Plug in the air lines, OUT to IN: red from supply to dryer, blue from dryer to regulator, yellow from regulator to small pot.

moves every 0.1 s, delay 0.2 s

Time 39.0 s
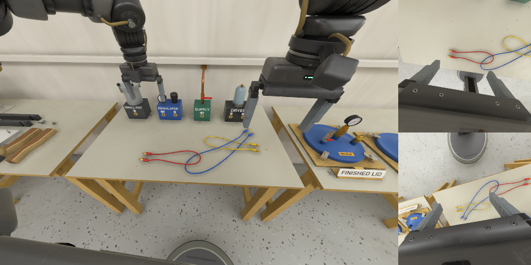C544 R540544302500600500401500511110e590463256 L449563365500600500599500489110e417489310

hold
B505500504
B516500515
B532501530
L498503505 B546502543
R498502508 B556502550
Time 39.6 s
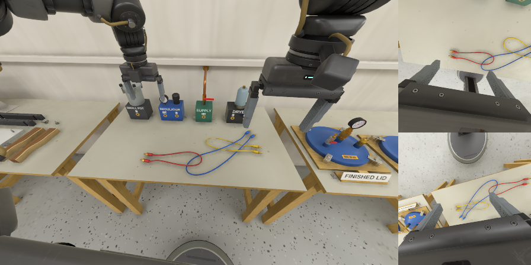C543 R540543302500600501401500511110e590463258 L449562366500600501599500489110e417489313

R497502507 L497504506 B559503552
B557503552
B551502547
B539501534
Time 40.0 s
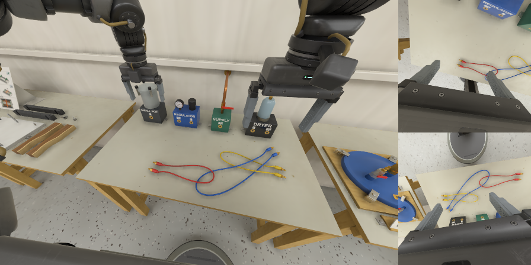C544 R540544302500600499401500511110e590462255 L449564365500600500599500489110e416488309

B523501521
R502499496 L502498497
L503497495
hold
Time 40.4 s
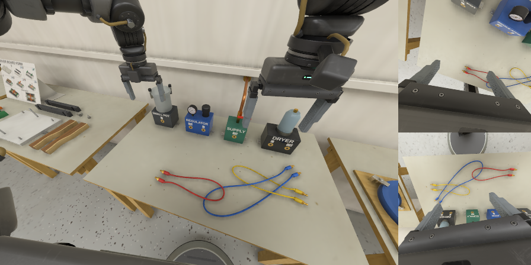C544 R540544302500600499401500511110e591462254 L449564365500600499599500489110e417488309

R501499497
hold
hold
hold
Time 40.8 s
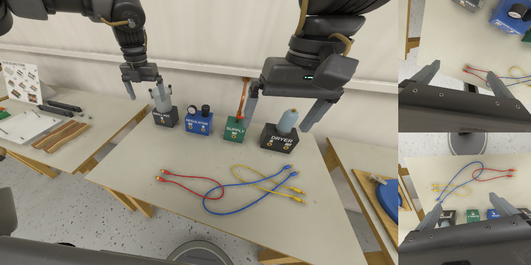C544 R540543302500600500401500511110e590463256 L449563365500600500599500489110e417489311

hold
hold
hold
R491510504498507500460e500507519
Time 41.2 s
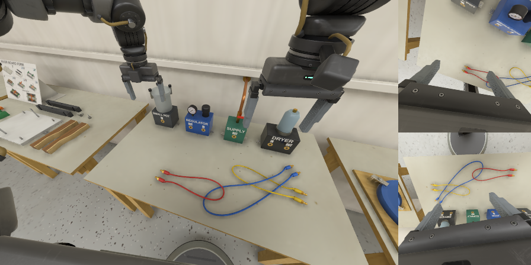C544 R540544302500600500401500511110e591463256 L449563365500600500599500489110e417489311

R482520507496514501460e496514535
R472531510494521502460
R465537512493526503460
R460544512492531504460
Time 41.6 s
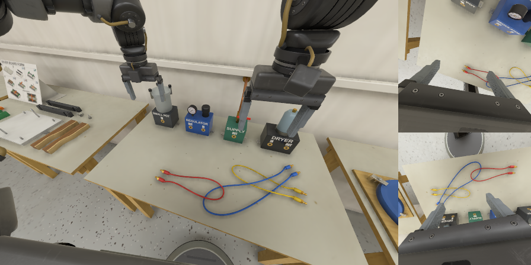C544 R536549303499600497403500524089e590465263 L449563365500600500599500489110e417488311

R457547512492533505460
R455549513492535506500
R455549514493535508500
R455549514494535509500
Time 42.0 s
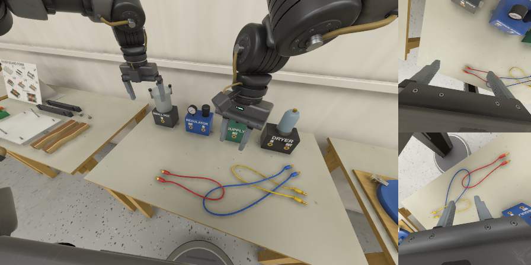C544 R520566308490599488422500562037e584476284 L449563365500600500599500489110e417489310

R454550514495535510500e489546539
R455549514496535510500
R455549514497536510500
R455549514499536510500
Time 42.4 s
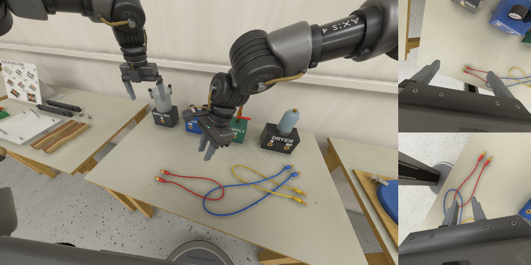C544 R499589315470595489466501594030e577499305 L449564365500600500599500489110e417489310

R455548514500535511500
R459544513502532510500
R464540512502529509500
R470532510503524507500
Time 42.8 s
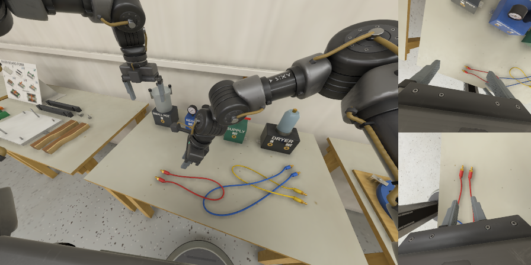C544 R481609320456590505514501599030e568519315 L449564365500600500599500489110e417489310

R478524507503518505500e475521504
R486515505502511503500
R492509503501506502500
R497504502501503501500
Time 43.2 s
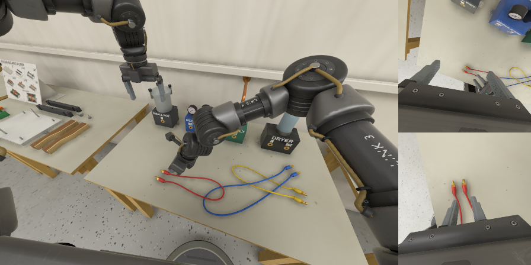C544 R472619323453586519538500592030e560528317 L449563365500600500599500489110e417488310

hold
hold
hold
R494506502
R488514504
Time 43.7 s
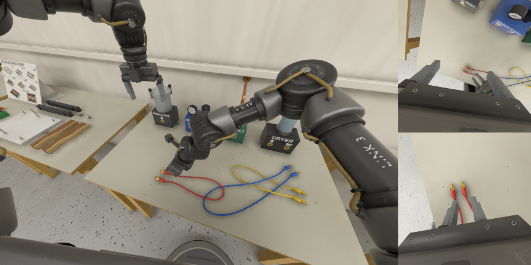C544 R470620324453586522542500591030e557530318 L449563365500600500599500489110e417488310

R484524505
R483528507
R485529506
R489525505
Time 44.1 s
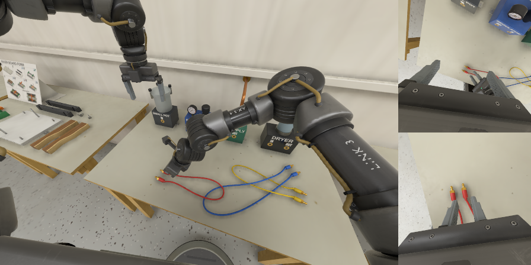C544 R466627325453586521542500591030e551538318 L449563365500600500599500489110e417489310

R492519503
R495513502
R497508501
R499504500
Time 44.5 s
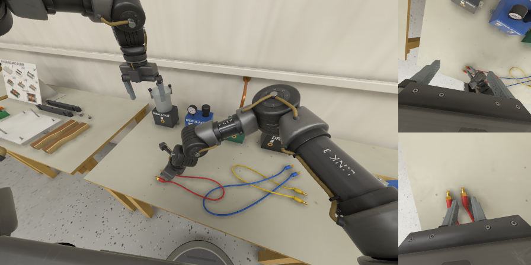C544 R461636327453586521542500591030e548544318 L449563365500600500599500489110e417488310

R500501500
hold
R500500500500500500470
hold
hold
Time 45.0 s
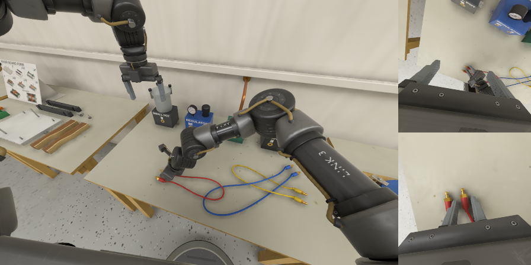C544 R460638327453586522542500591030e547546318 L449563365500600500599500489110e417489310

hold
hold
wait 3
R501491500
R502482500
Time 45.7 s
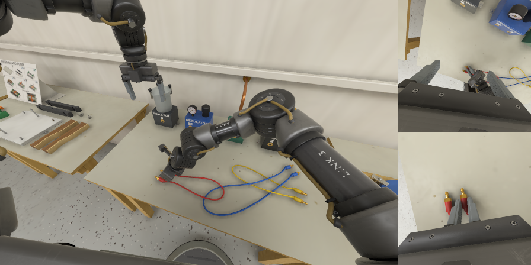C544 R460638327453586522542500591015e547546318 L449563365500600500599500489110e417489310

R507474503500503500500
R514472505500506500500e511475500
R527475511500513500500e518475500
R541481516501519500500
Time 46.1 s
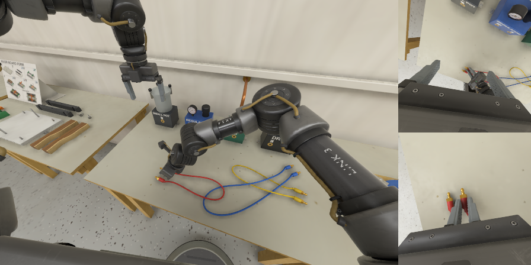C544 R462631328453586523544500590015e550539318 L449563365500600500599500489110e417488310

R553487519501524500500
R560490521501527501500
R562494521500529501500
R563496521500530500500e526489498
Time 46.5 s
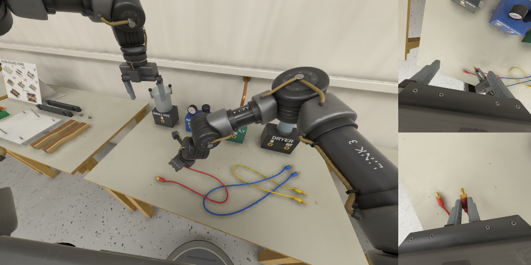C544 R480623335461585536567500574015e562532318 L449563365500600500599500489110e417488310

R563498521501529499500e522488497
R563500522501529499500e521491497
R562503524501529500500e520495497
R561504526501529500500
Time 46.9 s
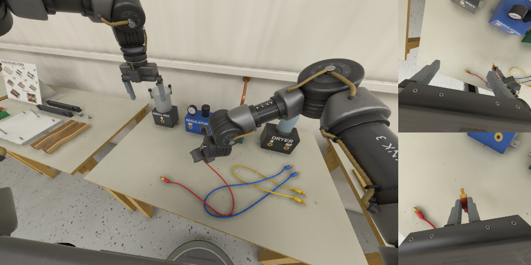C544 R502622342475584548589500546015e570529318 L449563365500600500599500489110e417489310

R559507530501529500500
R554509532501529500500
R546512531501526499500
R537511529501522499500
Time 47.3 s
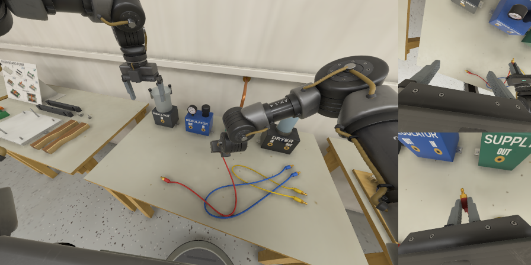C544 R527623353496584555600500507015e579529317 L449563365500600500599500489110e417489310

R525509523501515499500
R517506516500510500500
R509503509500506500500
R504501505
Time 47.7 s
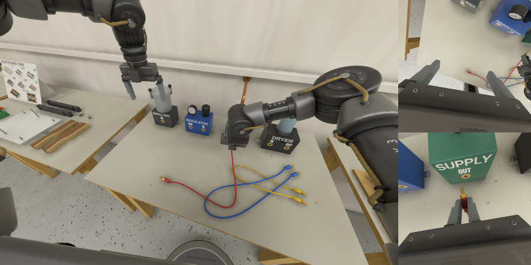C544 R543628365515583554597500474015e581534317 L449563365500600500599500489110e417488310

hold
R500500500
hold
hold
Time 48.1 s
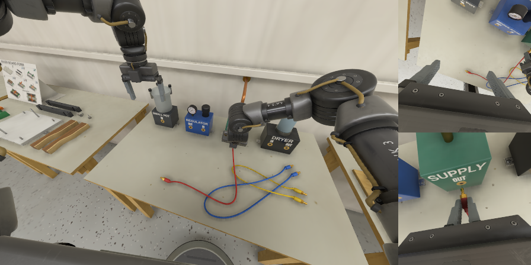C544 R545629367517583553596500471015e581535317 L449563365500600500599500489110e417489310

hold
R501500503501501500500
R502500506501502500500
R503501507
R502500507
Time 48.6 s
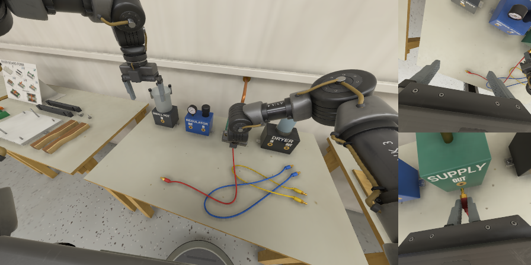C544 R545629368517583553595500470015e581535318 L449563365500600500599500489110e417489310

R503500507
R502499507501500500500
R502499507e498497500
R502499508
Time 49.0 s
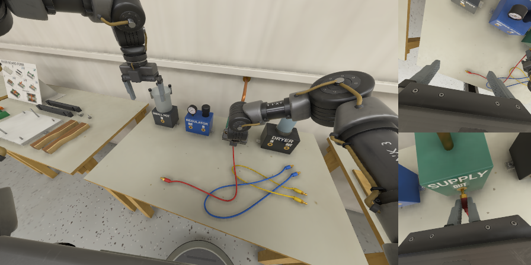C544 R546629371517583553595500469015e581536318 L449563365500600500599500489110e417489310

R504499511501500499500
R504499512502500499500
R504499513503500499500
R505499514
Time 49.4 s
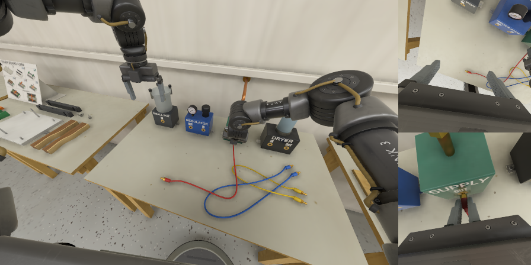C544 R547629374518583553595499469015e581536318 L449563365500600500599500489110e417489311

R504499513
R504499512
R503499508503501500500
R501499504502501500500
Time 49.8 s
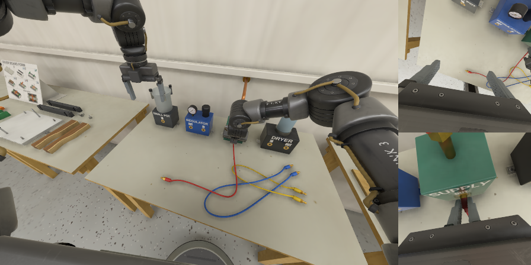C543 R548629375518583553595499469015e581536319 L449563365500600500599500489110e417489312

R500500501
R499500498501500500500
hold
hold
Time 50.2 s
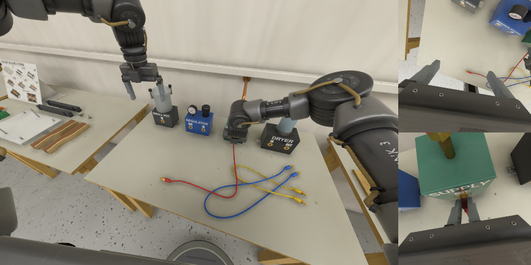C544 R547629374518583553595500469015e581536318 L449564365500600500599500489110e417489310

hold
R500500498500500500515
R500500499
hold
R500499501
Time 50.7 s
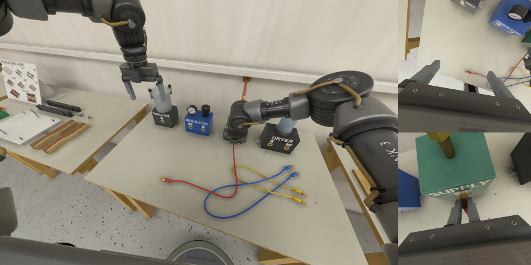C544 R547629374518582554595500469015e581536317 L449564365500600500599500489110e417489310

hold
R500498500
R498493495
R496485490
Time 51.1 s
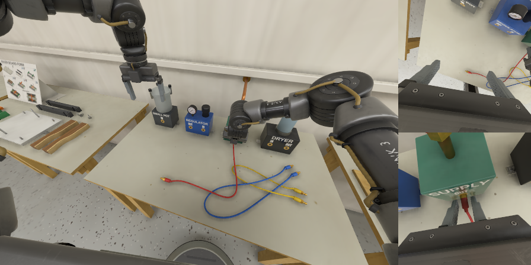C544 R547629374518583554595500469030e581536318 L449563365500600500599500489110e417489310

R492478483500498500500
R486475476500495500500
R475476470500487500500
R465480466500479500500
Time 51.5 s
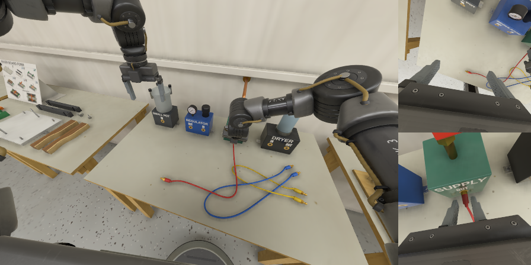C544 R545623369517582554596500471030e581530316 L449564365500600500599500489110e417489310

R456487464500472500500e498484496
R449491461500467500500
R444495459500464500500
R443498459500464500500
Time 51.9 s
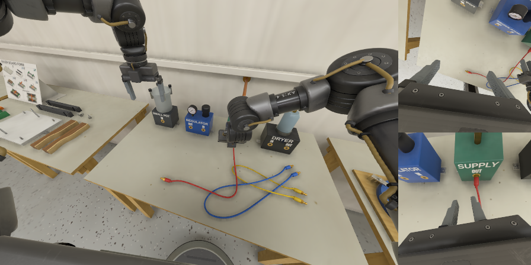C544 R533616357502582557600500496030e581524315 L449563365500600500599500489110e417489311

R444501459500464500500
R443503458500463500500e493511504
R443506459499463501500e491516505
R444508459499464501500
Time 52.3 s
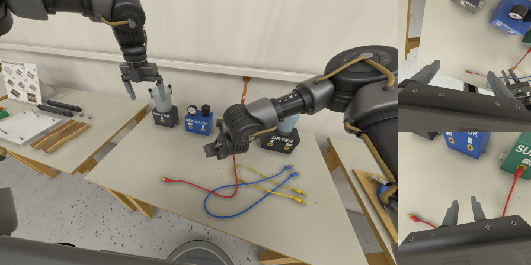C544 R507615338472582550587499550030e578525316 L449563365500600500599500489110e417489310

R447509462500466501500
R453510466500469501500
R462509472500474501500
R472507479500481501500
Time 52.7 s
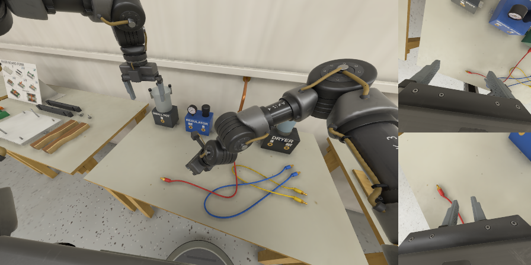C544 R486618322452582531553499585030e571533318 L449563365500600500599500489110e417488310

R482505486500488501500
R490503493499493500500
R496501497
R498500499500499500500
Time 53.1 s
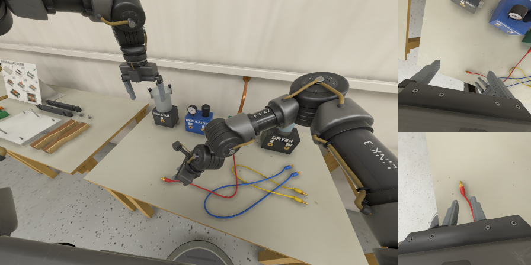C544 R476620315446582519532500595030e568537319 L449563365500600500599500489110e417488310

hold
R500500500
hold
R497504501
